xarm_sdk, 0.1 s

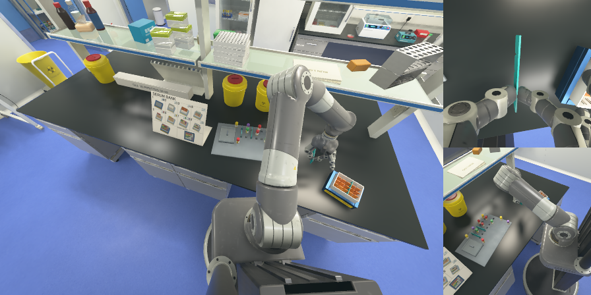R 418 -400 144, -11 -6 -99, -52 -85 11, 0, tips 0 -12 175, 30 95 176, 0 7 178, -30 98 175. Base. Camera 11 154 892, 55 -2 -83, -4 -100 0
arm.set_servo_cartesian([418.2, -399.9, 144.0, 173.7, 3.4, -31.8])
arm.set_gripper_position(0)
arm.move_thumb(0.0, -12.0, 175.0)
arm.move_index(30.3, 94.8, 176.4)
arm.move_middle(0.0, 7.4, 177.5)
arm.move_ring(-30.3, 97.7, 175.5)
base.move(0.0, 0.0, 0.0)

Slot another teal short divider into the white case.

arm.set_servo_cartesian([379.7, -435.5, 143.9, 173.4, 3.8, -35.3])
arm.move_thumb(0.0, -0.9, 169.7)
arm.move_index(30.3, 95.0, 176.4)
arm.move_middle(0.0, -10.8, 167.9)
arm.move_ring(-30.3, 97.3, 175.7)
